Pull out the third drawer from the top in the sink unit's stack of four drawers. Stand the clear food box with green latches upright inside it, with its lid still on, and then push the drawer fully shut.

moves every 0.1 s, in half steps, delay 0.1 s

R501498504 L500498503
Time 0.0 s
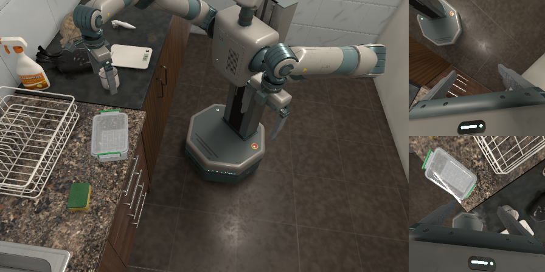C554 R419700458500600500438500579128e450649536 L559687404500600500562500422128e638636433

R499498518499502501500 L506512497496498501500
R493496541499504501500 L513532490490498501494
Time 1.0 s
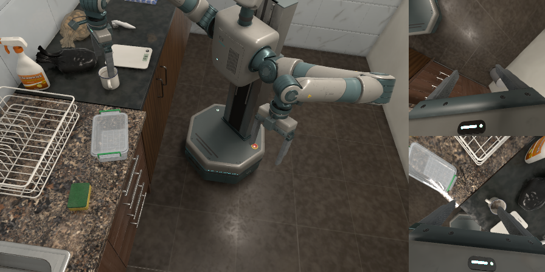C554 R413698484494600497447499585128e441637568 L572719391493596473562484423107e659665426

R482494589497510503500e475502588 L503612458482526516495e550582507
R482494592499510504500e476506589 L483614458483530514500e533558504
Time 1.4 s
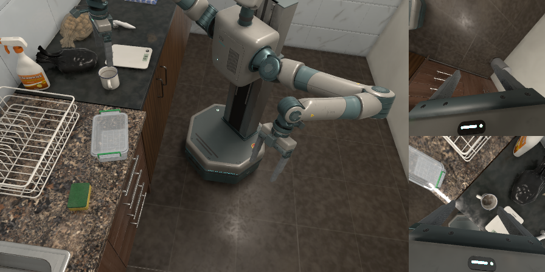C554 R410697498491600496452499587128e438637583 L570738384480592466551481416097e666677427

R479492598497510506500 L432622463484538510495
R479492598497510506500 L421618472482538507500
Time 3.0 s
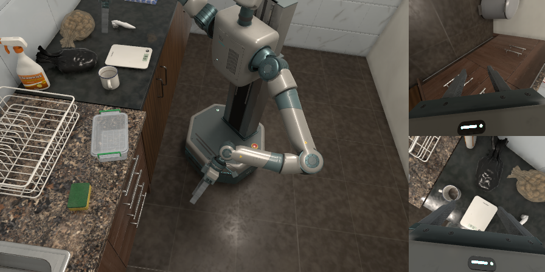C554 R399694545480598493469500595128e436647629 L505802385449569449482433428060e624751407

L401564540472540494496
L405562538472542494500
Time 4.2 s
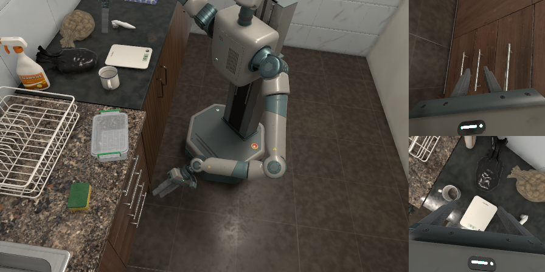C554 R399694546480598493469500595128e436647630 L463830402427562471438422488036e594765410

L445538527487538482500
L456530521490530484500
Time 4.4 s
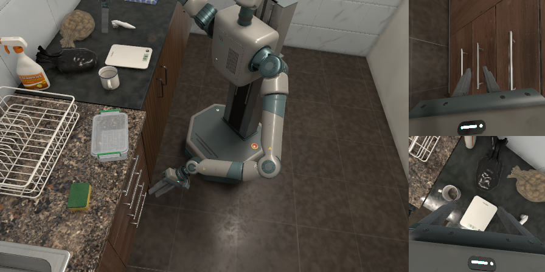C554 R399694546480598493469500595128e436647630 L458833404427565476434425499036e587763409

L469520514492522489500
L483512511
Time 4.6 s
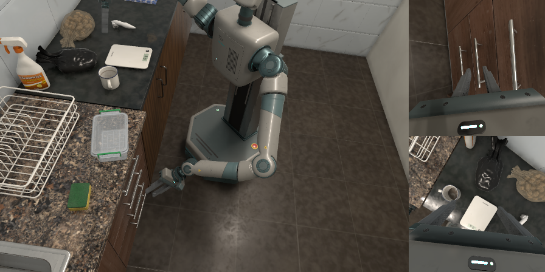C554 R399694546480598493469500595128e436647630 L455836406428567480431428506036e583761408

hold
hold
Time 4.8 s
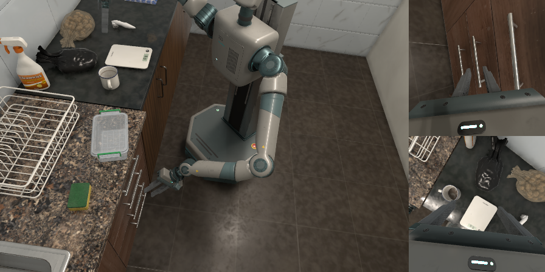C554 R399694546480598493469500595128e436647630 L454836406429567481430429508036e581761408

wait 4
L501496501
R504496501
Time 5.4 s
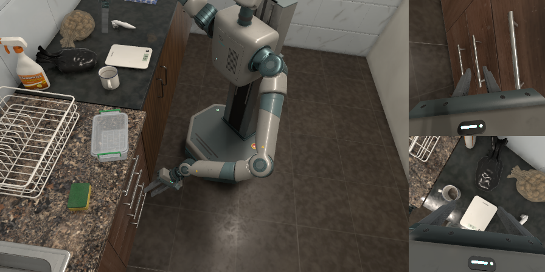C554 R399694546480598493469500595128e436647630 L454836406429567481430429508036e581761408

hold
hold
hold
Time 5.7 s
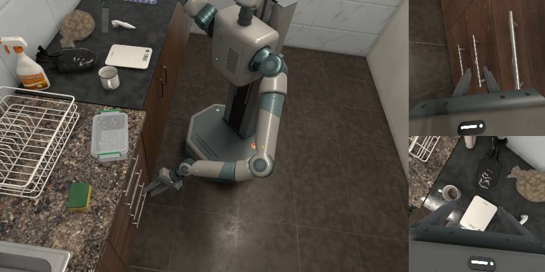C554 R399694546480598493469500595128e437647630 L454836406429567481430429508036e581761408

hold
L486510497500502500492
L469524494
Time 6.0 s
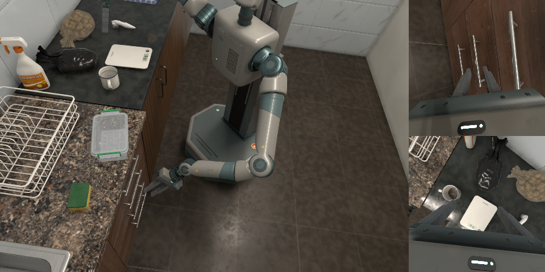C554 R399694546480598493469500595128e437647630 L454836406429567481430429508034e581761408

L455536492
L453540490
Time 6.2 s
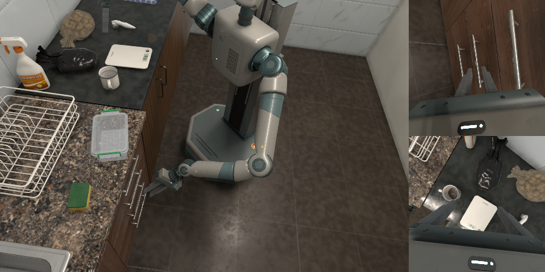C554 R399694546480598493469500595128e437647630 L451839406428567482431429508028e577762409

L455540492
L459538490500500500500
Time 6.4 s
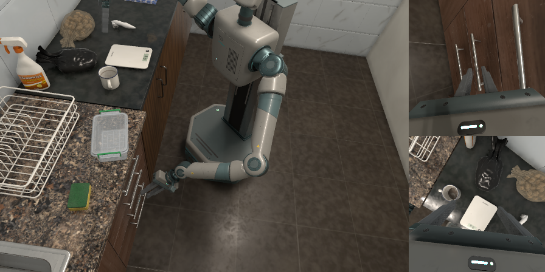C554 R399694546480598493469500595128e437647630 L447842405429568482430429508028e573763411

L462534490
L466530492
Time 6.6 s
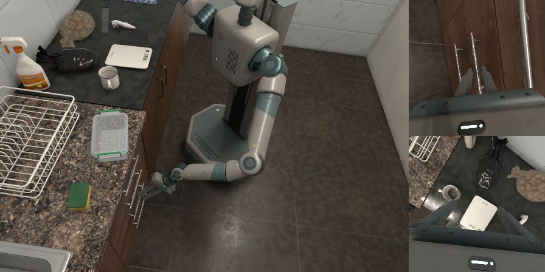C554 R399694546480598493469500595128e437647630 L444845404428567482431429508028e569764413

L477520494
L489510497500500500500
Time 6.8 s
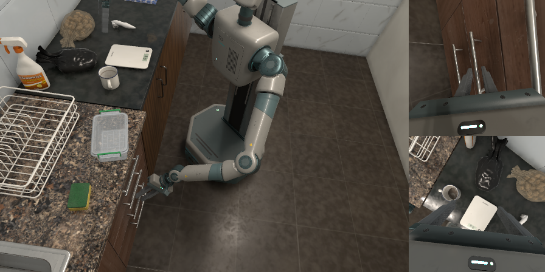C554 R399694546480598493469500595128e437647630 L441848403428568482430429508028e565765414

hold
hold
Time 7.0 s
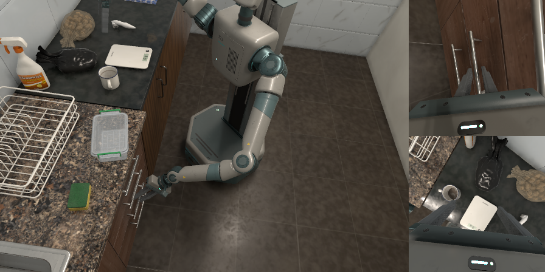C554 R399694546480598493469500595128e437647630 L440849403429568482430429508028e565765415

hold
L503500500500500500472
L504500499
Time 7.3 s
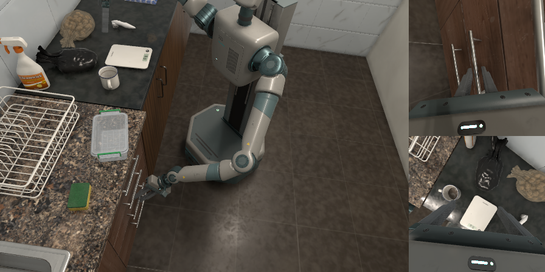C554 R399694546480598493469500595128e437647630 L440849403429568482430429508028e565765415

L517500497
L530498496501500501500
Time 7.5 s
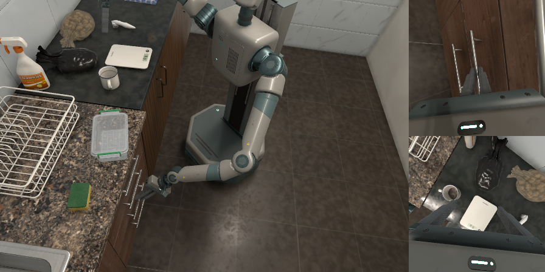C554 R399694546480598493469500595128e437647630 L440849403429568482430429508012e565765415

L555498493
L582498491
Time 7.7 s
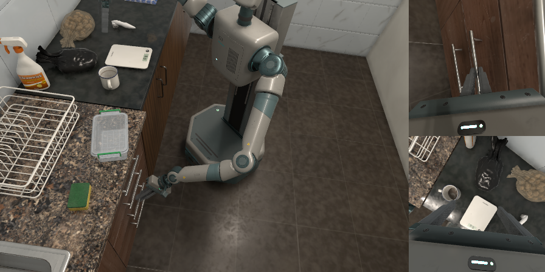C554 R399694546480598493469500595128e437647630 L441849403428567482431428508012e567766414

L612498487500500497500
L633498483501502493500
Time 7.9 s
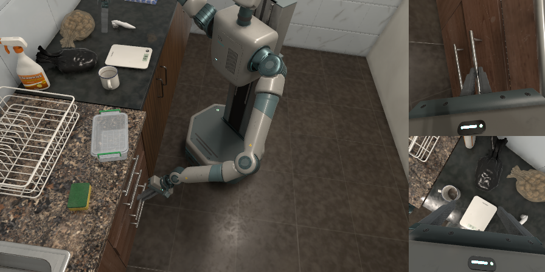C554 R399694546481598493469500595128e437647630 L447849402428567483431428508012e575766412

L636500483501502490500
R500500503 L633500483503504486500
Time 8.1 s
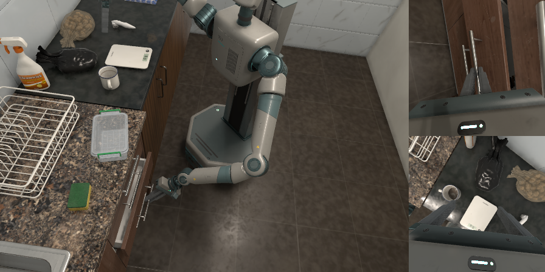C554 R399694546480598493468500595128e437647630 L455849401429568483430429508012e580765411

L634500484503504483500
R500500503 L637500484504504482500
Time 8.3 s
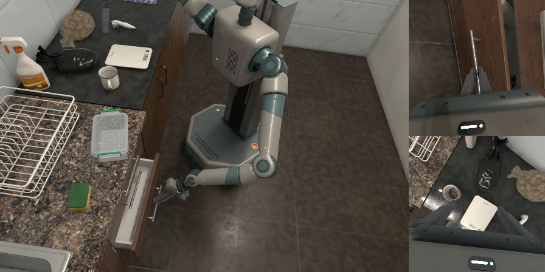C554 R399694546480598493468500595128e437647630 L468849400431571484428432509012e591759406

L639500486503504480500
L640500484503504480500
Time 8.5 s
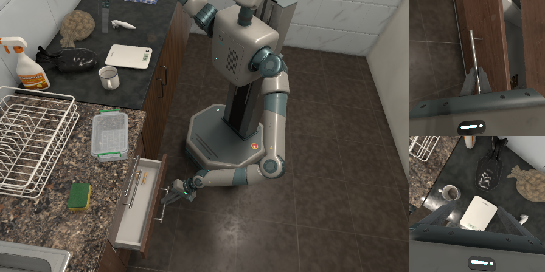C554 R399694546480598493469500595128e436648630 L479849399434574486425435509012e598755404

L640502484503504480500
L640502484504504482500
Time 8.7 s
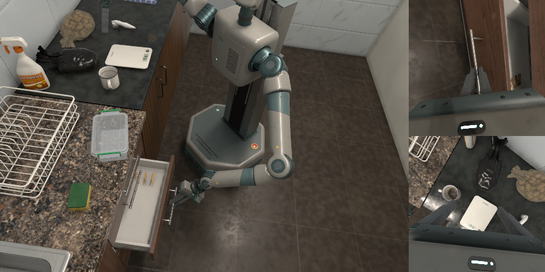C554 R399694546480598493469500595128e436647630 L487849398437577487422438509012e601752403

L640502484504502482500
L640502484504502482500
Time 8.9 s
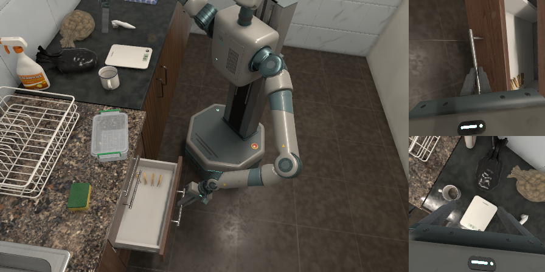C554 R399694546480598493469500595128e436647630 L500850396442581489419443510012e610744401

L640502484503502480500
L639502486503502480500
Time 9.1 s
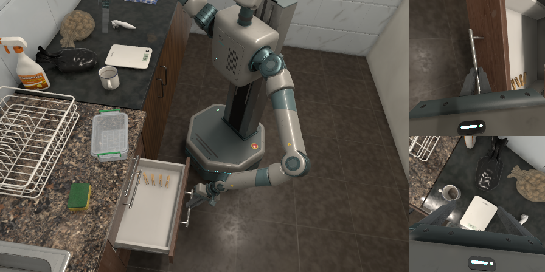C554 R399694546480598493469500595128e436647630 L511850395445583490416446510012e616740400

L630502486503502480500
L617502487504502482500
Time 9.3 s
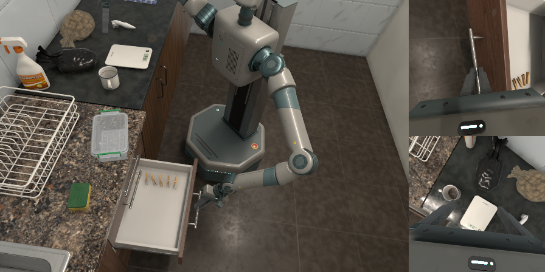C554 R399694546480598493469500595128e436647630 L521850394449586492414450511012e621735400

L598502490504502484500
R500498503 L576502491
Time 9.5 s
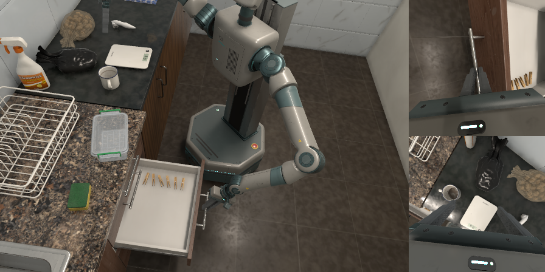C554 R399694546480598493469500595128e436647630 L530850393453588493412454511012e625732401

L549502496501500493500
hold
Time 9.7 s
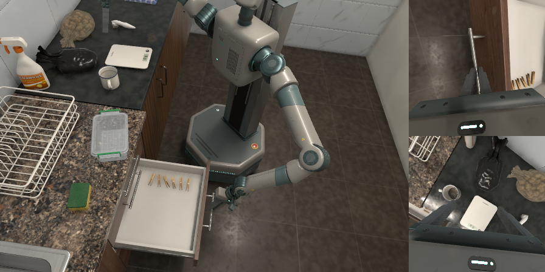C554 R399694546480598493469500595128e436647630 L536850392455589494411456511012e627730401

R501498501
hold
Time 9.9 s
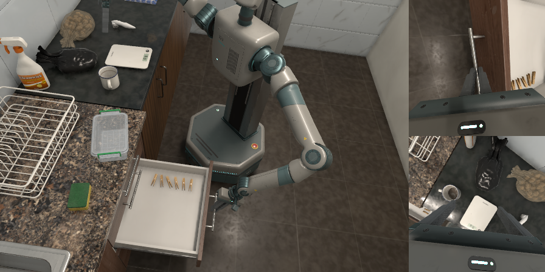C554 R399694546480598493469500595128e436647630 L538850392456589494411456511012e628729401

hold
hold
